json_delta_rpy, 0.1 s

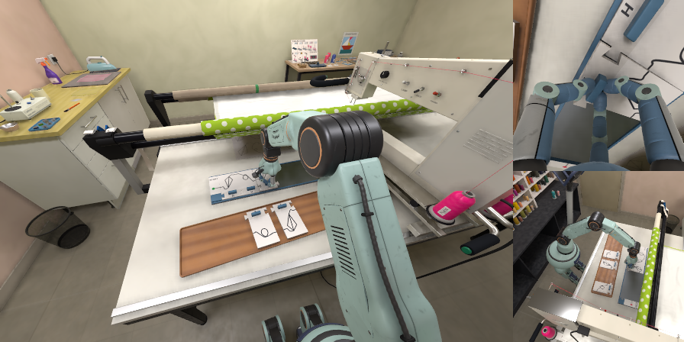R 562 6 36, 2 0 -100, 100 3 2, 10, tips 0 -13 143, 10 8 143, -10 8 144. Base. Head -14 44. Camera 55 190 630, 70 -17 -70, -24 -97 0

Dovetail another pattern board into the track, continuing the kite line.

{"arm": {"position": {"x": -0.5, "y": -0.1, "z": -2.5}, "rotation": {"roll": 0.0, "pitch": -1.0, "yaw": 0.0}, "grip": 0.11}}
